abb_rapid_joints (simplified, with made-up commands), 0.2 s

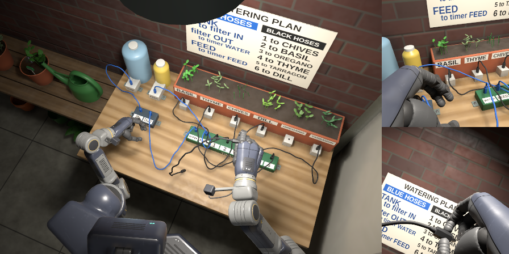R joints 21 88 -33 108 47 -76 44, 492 5 1375, 56 55 -63, 62 24 75, 1, tips 18 34 106, 19 56 108, 6 45 63, -10 43 56, -22 42 51. L joints 60 29 5 123 58 -113 13, 373 376 1072, 37 -46 -81, -89 -42 -18, 28, tips 15 -25 124, 24 -68 125, 6 -68 125, -9 -40 66, -21 -39 59. Torso joints 588. Base. Camera 90 -176 2372, 31 29 -91, 66 -75 -2
T_ROB_R: MoveAbsJ [20.7,87.6,-32.9,108.2,46.8,-76.4,44.2], v10, fine, tool0;
T_ROB_R: g_MoveTo 1.3;
T_ROB_R: Set_thumb [18.0,34.4,106.5];
T_ROB_R: Set_index [18.6,56.4,107.5];
T_ROB_R: Set_middle [6.4,45.1,62.9];
T_ROB_R: Set_ring [-9.9,43.0,56.2];
T_ROB_R: Set_little [-21.9,41.7,51.0];
T_ROB_L: MoveAbsJ [59.8,29.2,5.0,123.2,57.7,-112.7,12.7], v10, fine, tool0;
T_ROB_L: g_MoveTo 28.0;
T_ROB_L: Set_thumb [14.9,-25.4,124.4];
T_ROB_L: Set_index [24.1,-68.4,125.4];
T_ROB_L: Set_middle [6.1,-68.2,125.1];
T_ROB_L: Set_ring [-9.5,-40.3,65.9];
T_ROB_L: Set_little [-21.0,-39.4,59.3];
Set_torso [587.5];
Set_base [0.0,0.0,0.0];

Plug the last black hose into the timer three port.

T_ROB_R: MoveAbsJ [24.6,83.5,-30.4,109.5,51.9,-76.5,40.4], v200, fine, tool0;
T_ROB_R: g_MoveTo 0.0;
T_ROB_R: Set_thumb [19.5,41.7,103.3];
T_ROB_R: Set_index [20.0,50.2,104.3];
T_ROB_R: Set_middle [6.4,44.4,63.1];
T_ROB_R: Set_ring [-10.0,43.2,56.1];
T_ROB_R: Set_little [-21.4,41.2,51.0];
T_ROB_L: g_MoveTo 28.3;
T_ROB_L: Set_thumb [15.1,-24.8,124.4];
T_ROB_L: Set_middle [6.1,-68.3,125.1];
T_ROB_L: Set_ring [-9.5,-39.6,65.2];
T_ROB_L: Set_little [-20.8,-39.3,59.2];
